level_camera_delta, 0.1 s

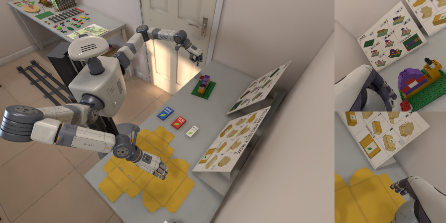R -81 800 311, 0 100 0, 97 0 -23, 96, tips 15 -12 123, 21 106 124, 4 106 125, -13 107 122, -28 104 102. L 200 778 1054, 22 97 -12, -85 25 46, 0, tips 21 -44 80, 18 -48 125, 6 -43 74, -10 -40 66, -22 -39 60. Base. Camera 930, -2 78 63, 100 2 0

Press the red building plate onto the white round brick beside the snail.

R500500500 L482489498500500501500t500500501i500500500m500500500r500500501l500500500 B500500500
